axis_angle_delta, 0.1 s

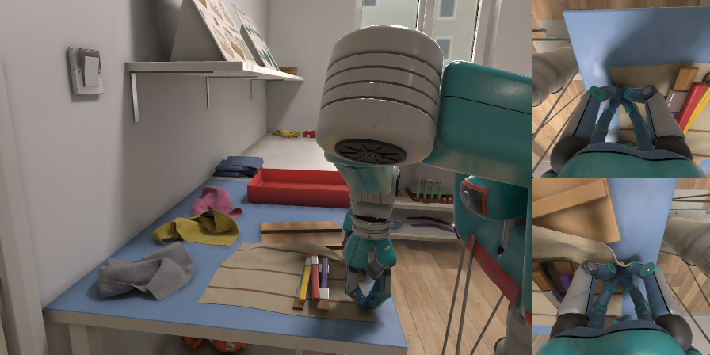R 328 -58 9, 1 2 -100, -71 70 1, 1, tips 0 -10 120, 6 0 118, 0 4 117, -7 0 119. L 330 81 11, 0 1 -100, 71 70 0, 0, tips 0 7 120, 5 0 119, 0 -6 120, -5 0 120. Base. Camera 398 663 371, 17 -95 -24, -98 -18 0

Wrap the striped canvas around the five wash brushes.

right position: -0.1 0.0 -0.2; rotation: 0.47 0.87 0.15 0.2; gripper: 0.0; thumb: 0.0 1.5 -0.9; index: -1.9 0.0 -1.3; middle: 0.0 -1.7 -1.2; ring: 2.1 0.0 -1.5
left position: 0.0 -0.1 0.0; thumb: 0.0 -1.6 -1.1; index: -2.1 0.0 -1.6; middle: 0.0 2.3 -1.8; ring: 2.3 0.0 -1.8
base: 0.0 0.0 0.0
